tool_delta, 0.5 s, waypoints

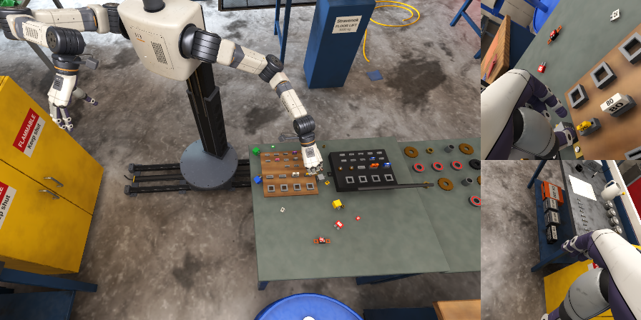R -539 639 554, 0 100 0, -46 0 -89, 96, tips 15 -12 123, 21 106 124, 4 106 125, -13 107 122, -28 104 102. L 275 1065 562, 26 97 -4, -8 6 99, 7, tips 15 -31 124, 15 -62 125, 6 -44 74, -10 -40 66, -22 -39 59. Base. Camera 2019, -3 86 50, 100 4 0

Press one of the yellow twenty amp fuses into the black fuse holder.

R500500500 L509503531502499501501t500500500i499500500m500500500r500501500l500500500 B500500500
